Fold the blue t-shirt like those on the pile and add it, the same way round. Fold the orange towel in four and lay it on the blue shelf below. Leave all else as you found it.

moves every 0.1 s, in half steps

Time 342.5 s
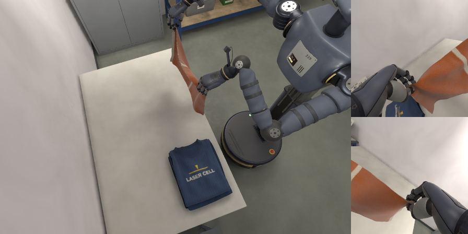C564 R491711494488598484410482459000t513547621i522555625m503556624r488550622l472553609e591674544 L526714395481598505595518525001t517457623i528442625m504441626r488449622l472446609e594707334

hold
hold
hold
hold
hold
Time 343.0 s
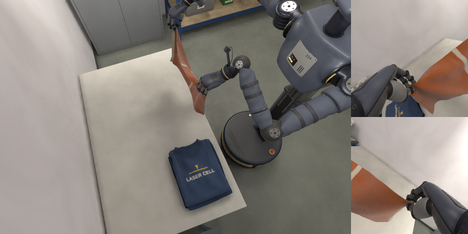C564 R491710494488598484410482459000t513547621i522555625m503556624r488550622l472553609e591674544 L526714395481598505595518525001t517457623i528442625m504441626r488449622l472446609e594707334

hold
hold
hold
R500506500e500506500 L500506500e500506500
R500518500e500518500 L500518500e500518500
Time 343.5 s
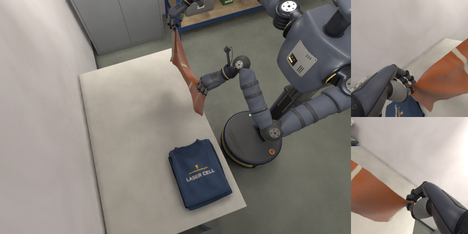C564 R491711494488598484410482459000t513547621i522555625m503556624r488550622l472553609e591674544 L526715395481598505595518525001t517457623i528442625m504441626r488449622l472446609e594707334

R501530499e500532500 L501530499e500532500
R500540500e500540500 L501542499e500542500
R500550500e500542500 L500552500e503548500
R500550500e500542500 L500550500e503546500
R501544499e500542500 L500542500e500540500
